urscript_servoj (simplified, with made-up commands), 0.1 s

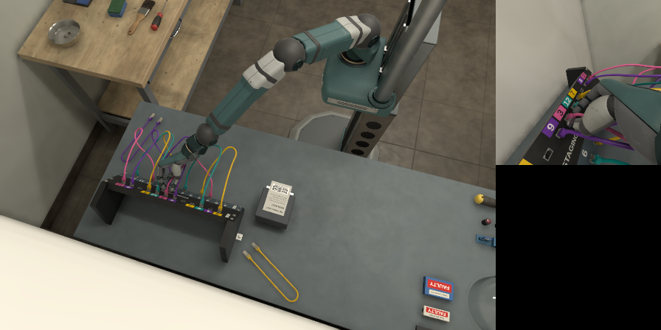R joints -51 65 58 -5 69, 561 683 986, -6 82 -57, 100 5 -4, 4, tips 15 33 124, 16 60 124, 6 43 69. Torso joints 672. Base. Camera 129 936 2090, 16 -34 -93, -95 -30 -5
servoj([-0.8939, 1.1427, 1.0127, -0.0845, 1.2061])
rq_move(245)
set_thumb([0.015, 0.033, 0.124])
set_index([0.016, 0.060, 0.124])
set_middle([0.006, 0.043, 0.069])
set_torso([0.672])
set_base([0.000, 0.000, 0.0000])

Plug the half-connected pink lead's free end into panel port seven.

servoj([-0.8931, 1.1415, 1.0146, -0.0861, 1.2062])
rq_move(210)
set_thumb([0.015, 0.025, 0.125])
set_index([0.015, 0.070, 0.125])
set_middle([0.006, 0.043, 0.076])
set_base([0.000, 0.000, 0.0003])
